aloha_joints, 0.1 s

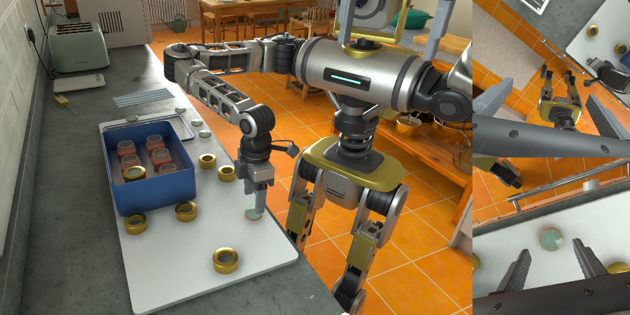R joints 94 29 -102 115 -91 80 115, 362 -68 69, 0 0 -100, 49 87 0, 63. L joints 163 20 -132 73 -28 108 -144, 369 163 481, 0 0 -100, 0 -100 0, 110. Torso joints 471. Base. Camera 878 343 615, -62 -56 -54, -67 74 -1
[2.841, 0.358, -2.308, 1.267, -0.486, 1.890, -2.513, 1.00, 1.641, 0.500, -1.775, 2.000, -1.590, 1.394, 2.007, 0.58, 0.471, 0.000, 0.000, 0.000]

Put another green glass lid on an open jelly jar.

[2.841, 0.358, -2.308, 1.266, -0.486, 1.890, -2.513, 1.00, 1.632, 0.499, -1.782, 1.998, -1.602, 1.387, 2.009, 0.58, 0.471, 0.000, 0.000, 0.000]
